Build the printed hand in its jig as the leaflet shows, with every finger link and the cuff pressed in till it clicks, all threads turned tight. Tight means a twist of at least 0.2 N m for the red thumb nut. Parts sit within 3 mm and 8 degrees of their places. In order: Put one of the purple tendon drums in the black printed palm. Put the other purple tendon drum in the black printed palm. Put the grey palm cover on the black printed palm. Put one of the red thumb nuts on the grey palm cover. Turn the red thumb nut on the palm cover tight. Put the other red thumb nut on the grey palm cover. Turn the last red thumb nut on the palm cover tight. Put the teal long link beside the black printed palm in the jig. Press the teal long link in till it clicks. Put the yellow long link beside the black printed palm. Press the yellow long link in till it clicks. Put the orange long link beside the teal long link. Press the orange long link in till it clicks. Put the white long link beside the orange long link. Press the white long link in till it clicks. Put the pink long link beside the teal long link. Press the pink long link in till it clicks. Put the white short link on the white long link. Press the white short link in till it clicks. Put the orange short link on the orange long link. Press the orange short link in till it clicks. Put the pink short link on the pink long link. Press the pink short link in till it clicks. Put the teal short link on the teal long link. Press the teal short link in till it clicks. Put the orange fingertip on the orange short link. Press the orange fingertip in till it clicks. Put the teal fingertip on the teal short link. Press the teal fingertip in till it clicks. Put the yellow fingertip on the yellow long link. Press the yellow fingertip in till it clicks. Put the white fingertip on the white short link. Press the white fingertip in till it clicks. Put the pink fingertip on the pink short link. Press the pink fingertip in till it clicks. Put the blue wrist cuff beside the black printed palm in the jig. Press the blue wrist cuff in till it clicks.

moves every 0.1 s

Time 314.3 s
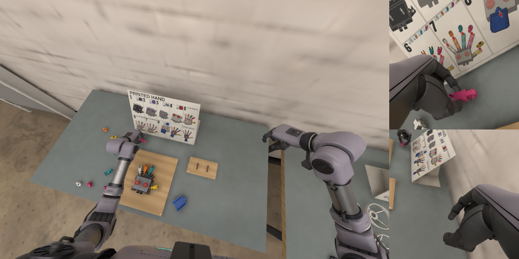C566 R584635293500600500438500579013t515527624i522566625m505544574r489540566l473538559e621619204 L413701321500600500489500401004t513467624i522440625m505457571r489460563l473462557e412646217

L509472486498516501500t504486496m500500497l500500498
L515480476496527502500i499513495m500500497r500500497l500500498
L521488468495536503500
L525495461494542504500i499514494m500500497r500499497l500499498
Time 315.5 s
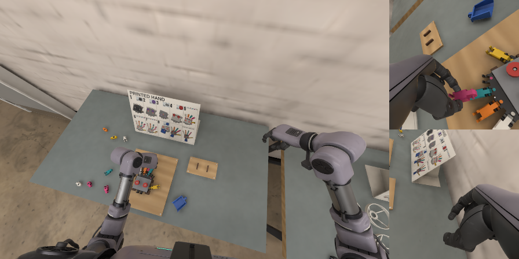C566 R584635293500600500438500579013t515527624i522566625m505544574r489540566l473538559e621619204 L440692277476596513405474518004t514467624i522440625m505456563r488457556l472460551e426649200

L517512472500529504500
L510514483500517503500
L504513492500508502500
L501508497
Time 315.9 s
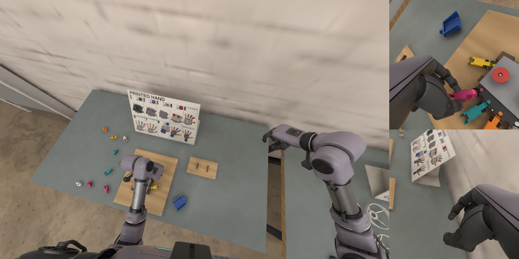C566 R584635293500600500438500579013t515527624i522566625m505544574r489540566l473538559e621619204 L444696269477595521415470543004t514467624i522440625m505455563r488457556l472460551e441649195

L500503499
hold
hold
hold
Lt505487496
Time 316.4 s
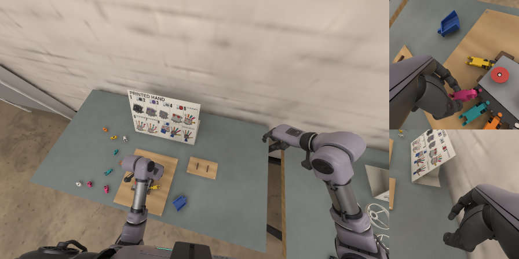C566 R584635293500600500438500579013t515527624i522566625m505544574r489540566l473538559e621619204 L444697269477595521416470544004t514467624i522440625m505455563r488457556l472460551e442649195

L500502501499497499500
L500504501499492498500
L500505500499492498500
L500504499500495499500
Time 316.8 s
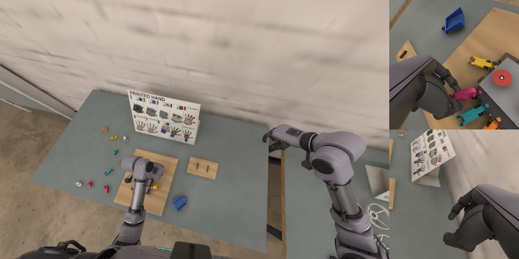C566 R584635293500600500438500579013t515527624i522566625m505544574r489540566l473538559e621619204 L444699269477596517411472537004t516467624i522440625m505455563r488457556l472460551e439649194

L501502500500498499500
L501501499499500498500
L501501499496500495500
L499503501492500490500
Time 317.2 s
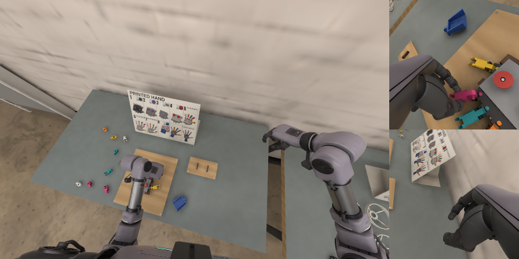C566 R584635293500600500438500579013t515527624i522566625m505544574r489540566l473538559e621619204 L445700269482597513410478537005t514468624i522441625m505455563r488457556l472460551e436649195

L497504503490500487500
L495505503489500487500
L496505503490500488500
L497505502493500492500
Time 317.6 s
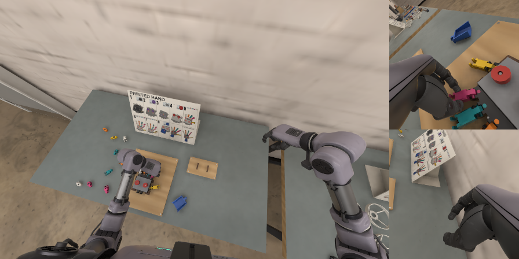C566 R584635294500600500438500579013t515527624i522566625m505544574r489540566l473538559e621619204 L444702270498600499408499539005t515468624i522441625m505455563r488457556l472460551e420648203

L499504501497500496500
hold
hold
hold
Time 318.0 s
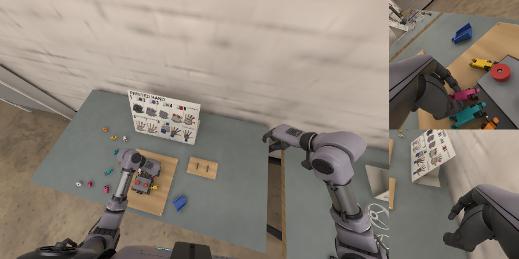C566 R584635293500600500438500579013t515527624i522566625m505544574r489540566l473538559e621619204 L444702270500600497408501539005t515468624i522441625m505455563r488457556l472460551e418648205

hold
Lt502493498i500507498
Lt500499500i500501500
Lt500501500i500499500
hold
Lt500501500i500499500
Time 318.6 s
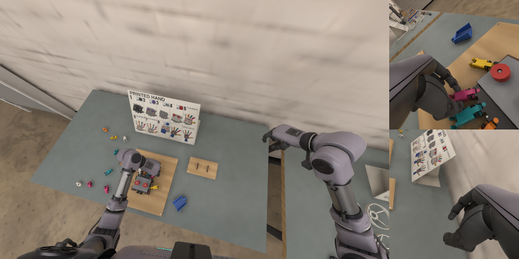C566 R584635293500600500438500579013t515527624i522566625m505544574r489540566l473538559e621619204 L444702270500600497408501539007t515469624i522439626m505455563r488457556l472460551e418648205

Lt500501500
Lt500504500i500496500
Lt501505500
Lt501505500
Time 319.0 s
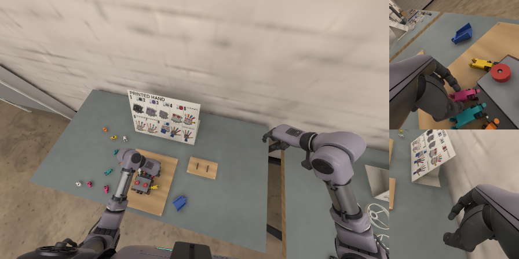C566 R584635293500600500438500579013t515527624i522566625m505544574r489540566l473538559e621619204 L444703270500600497408501539011t515471624i522436626m505455563r488457556l472460551e418648205

Lt501504500i500499500
L499497500
L498492500
L494489498503502506500
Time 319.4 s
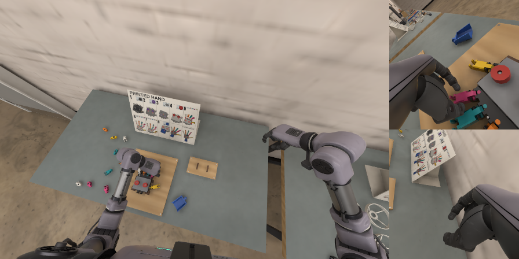C566 R584635293500600500438500579013t515527624i522566625m505544574r489540566l473538559e621619204 L444701270500600498408501539014t516474624i522435626m505455563r488457556l472460551e417647205

L489489494507505514500t499500500m500500501r500501501l500500501
L487492492510506517500t499499500m500501503r500501503l500501502
L487494493509506516500i500499500m500501507r500501505l500501504
L490498496506504511500m500501507r500501505l500501505
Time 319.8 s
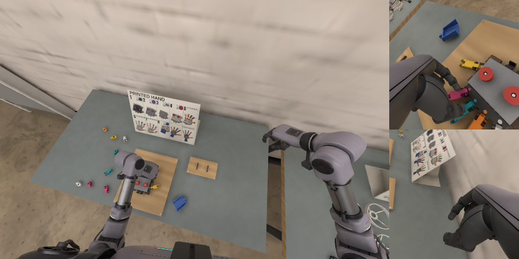C566 R584635293500600500438500579013t515527624i522566625m505544574r489540566l473538559e621619204 L438697268480598510413478545013t515474624i522435626m505456566r488458558l473461553e425648198

L496502499503502505500m500500506r500501505l500501505
L499506499501501502500m500500505r500501505l500501504
L501509499r500501504
L502511499
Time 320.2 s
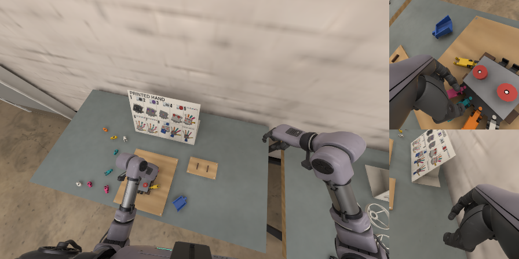C566 R584635294500600500438500579013t515527624i522566625m505544574r489540566l473538559e621619204 L437699267476596513415473546012t515474624i522437624m505457573r489459565l473462559e429649196

L501513499i500496501
L500514500i500493503
L498514500i501490504
L497513501i501486505
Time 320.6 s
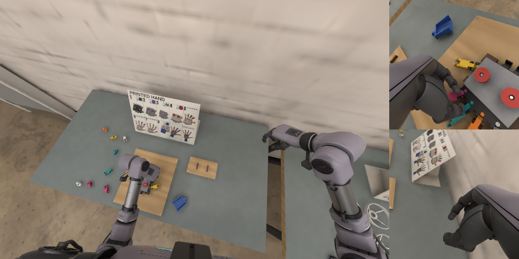C566 R584635293500600500438500579013t515527624i522566625m505544574r489540566l473538559e621620204 L439700266477596512415474546008t515474624i521445621m505457574r489460566l473462559e431649196

Li501482506
Li502479507
Li502476508
Li502474508
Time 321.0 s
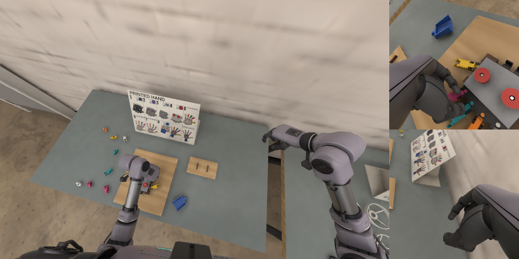C566 R584635293500600500438500579013t515527624i522566625m505544574r489540566l473538559e621620204 L439700266476596512415473546008t515473624i521445621m505457574r489460566l473462559e432649196

L494505503i502473507
L493494504i502472506
L492487505501497500500i502473505
L494487505500492500500i502480502
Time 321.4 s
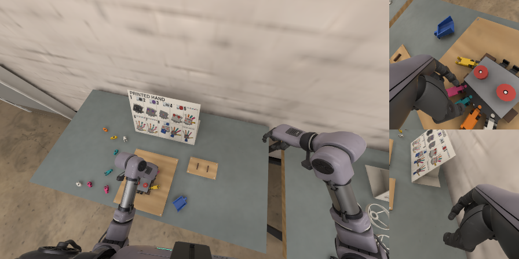C566 R584634294500600500438500579013t515527624i522566625m505544574r489540566l473538559e621619204 L436696268476596512414473543021t515473624i524418628m505457574r489460566l473462559e428648197

L492488509500482499500t500503501i500497500
L487489516500470498500t500503500i499511498l500500501
L482492520500460497500i499514498
L480497522500455497500i499511498
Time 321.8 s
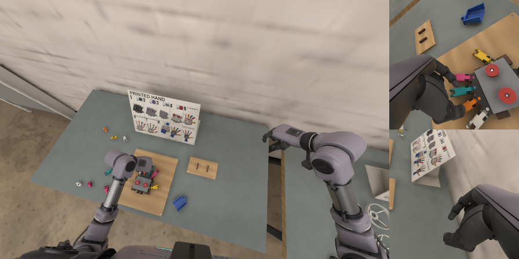C566 R584635294500600500438500579013t515527624i522566625m505544574r489540566l473538559e621619204 L430692274475597500403475501019t515476624i523427626m505457574r489460566l473462560e410644198

L480500522501452496500m500500501
L479500523502450496500
L478500523502451497500i500501500
L479501523503451497500
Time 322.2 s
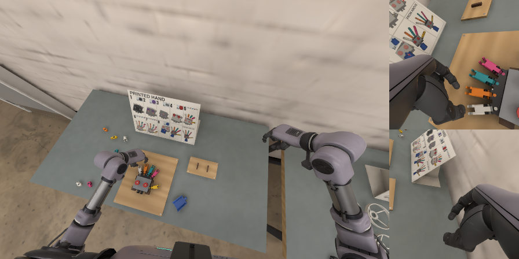C566 R584635294500600500438500579013t515527624i522566625m505544574r489540566l473538559e621619204 L422692283484598486425479437018t515476624i522431626m505457575r489460566l473462560e395635198

L479501523504451498500
L478501522504450499500
L479501522504451499500
L479501521504451500500
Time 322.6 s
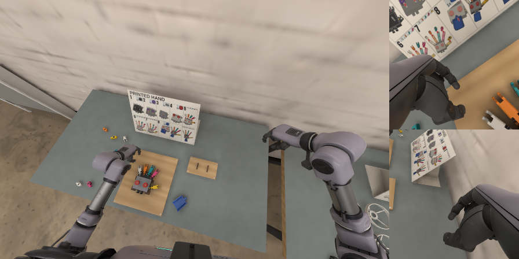C566 R584635293500600500438500579013t515527624i522566625m505544574r489540566l473538559e621619204 L413693292498599484485484402018t515476624i522431626m505457575r489460566l473462560e397636196

L478501521504450501500
L479501521504450501500
L480501522503451502500
L480501522503451503500
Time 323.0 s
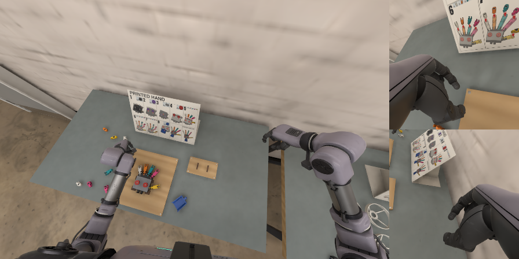C566 R584635293500600500438500579013t515527624i522566625m505544574r489540566l473538559e621619204 L405693301507599490553488416018t515476624i522431626m505457575r489460566l473462560e409644202

L480500522503451503500
L479501521502450504500
L479500522501449504500
L481500522501451504500
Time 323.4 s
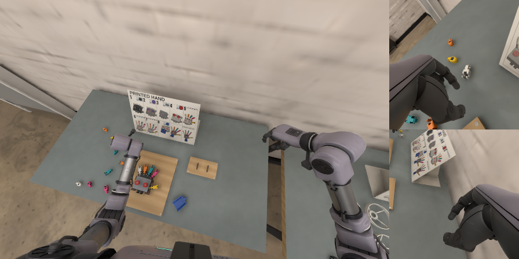C566 R584635293500600500438500579013t515527624i522566625m505544574r489540566l473538559e621619204 L396693311507600499596493472018t515476624i522431626m505457575r489460566l473462560e420649219

L481500522500451504500
L481500521499451504500
L481500521499452504500
L483500519498458504500
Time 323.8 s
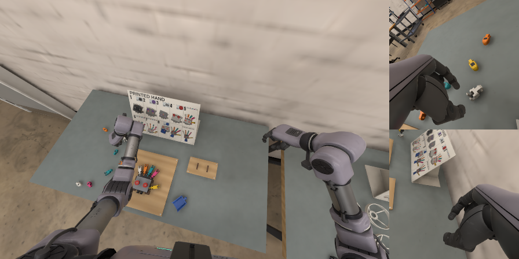C566 R584635294500600500438500579013t515527624i522566625m505544574r489540566l473538559e621619204 L388694319502600501592497539018t515476624i522431626m505457575r489460566l473462560e425644244

L487500514498468503500
L492499509499479502500
L496500504499488501500
hold
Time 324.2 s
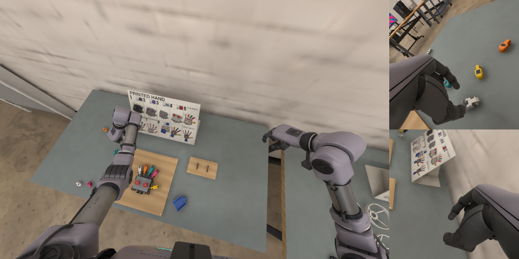C566 R584635293500600500438500579013t515527624i522566625m505544574r489540566l473538559e621619204 L385694323500600500578500563018t515476624i522431626m505457575r489460566l473462560e425637260

L500500501500499500500
hold
hold
hold
L500508500
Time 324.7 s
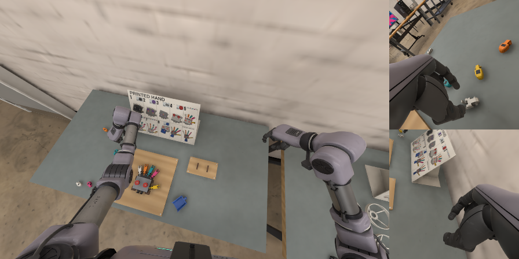C566 R584635293500600500438500579013t515527624i522566625m505544574r489540566l473538559e621619204 L385694323500600500578500563018t515476624i522431626m505457575r489460566l473462560e426636260

L500517499
L500523499
L500524500i500502500
L500518500t500496501i499506500
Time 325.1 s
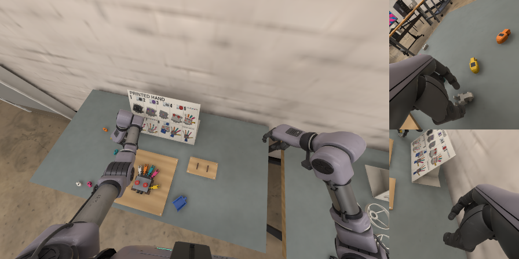C566 R584635293500600500438500579013t515527624i522566625m505544574r489540566l473538559e621619204 L385703323500600500578500563017t515476624i522432626m505457575r489460566l473462560e427635262

L500510500
Lt500496500i499506500
L500501500t500494500i499506500
Lt500494500i499506500
